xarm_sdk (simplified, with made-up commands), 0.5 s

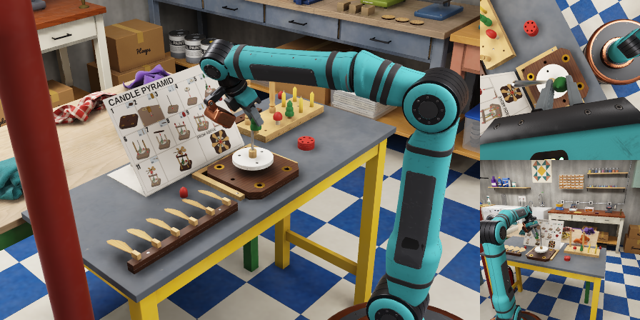R 547 19 206, -13 -46 -88, -97 26 1, 24. Base. Camera -463 1129 904, 61 -63 -48, -73 -68 -3
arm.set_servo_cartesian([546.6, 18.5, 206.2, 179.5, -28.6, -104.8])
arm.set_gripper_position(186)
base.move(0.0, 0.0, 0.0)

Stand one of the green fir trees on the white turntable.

arm.set_servo_cartesian([546.2, 18.5, 138.2, 179.6, -28.2, -104.8])
arm.set_gripper_position(0)
base.move(-0.2, -0.1, 0.0)
